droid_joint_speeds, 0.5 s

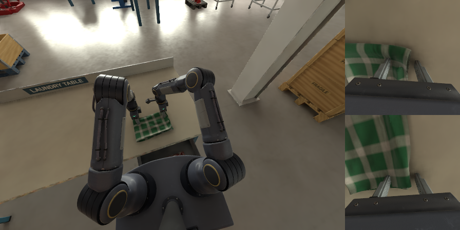R joints -10 68 8 73 -32 56 -57, 531 -40 836, -11 -1 -99, 99 8 -11, 58. L joints -27 66 -37 85 21 47 86, 511 149 836, -12 -1 -99, 99 8 -12, 58. Torso joints 569. Base. Head -12 57. Camera 42 -14 1569, 53 -11 -84, -20 -98 0

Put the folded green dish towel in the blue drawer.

[0.00, 0.00, 0.00, 0.01, 0.01, 0.03, 0.00, 0.66, 0.00, 0.00, 0.00, 0.01, 0.00, 0.03, 0.00, 0.66, -0.001, 0.000, 0.000, 0.000, 0.00, 0.00]
